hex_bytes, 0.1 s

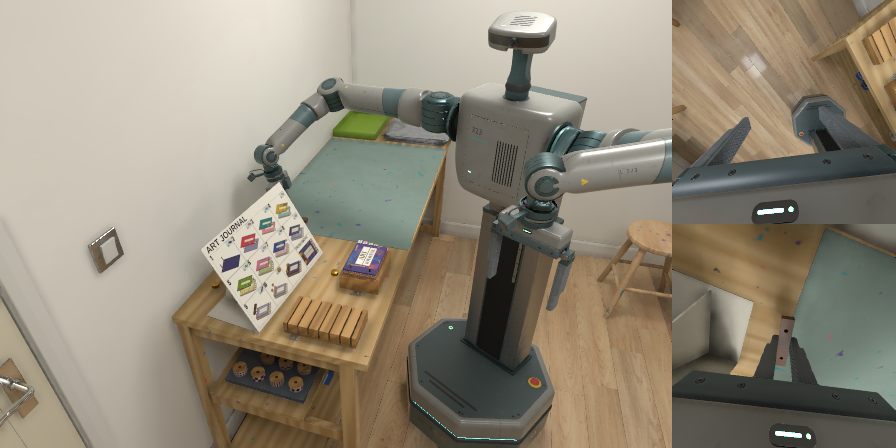R -209 940 1505, 25 97 -5, 19 0 98, 21. L 359 664 755, 0 100 0, -65 0 76, 128. Base. Camera 1013, -2 55 84, 100 4 0

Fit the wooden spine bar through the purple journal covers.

73D8967908067F981BE9C800800800800800800000800800800
